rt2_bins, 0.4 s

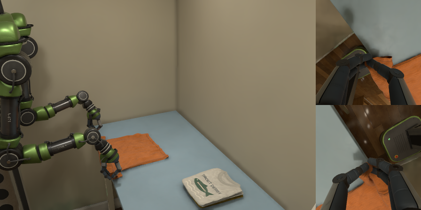R 391 -238 844, 0 0 -100, -91 42 0, 0, tips 0 -6 142, 12 7 144, -12 7 145. L 391 269 844, -1 0 -100, 77 -64 -1, 0, tips 0 4 141, 12 -1 142, -12 -8 145. Base. Camera 239 -1366 1693, 31 86 -39, 94 -35 -3

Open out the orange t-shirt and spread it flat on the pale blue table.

0 147 128 116 128 128 128 255 128 128 128 128 128 128 128 128 128 146 129 117 128 128 128 255 128 128 128 128 128 128 128 128 128 128 128 128
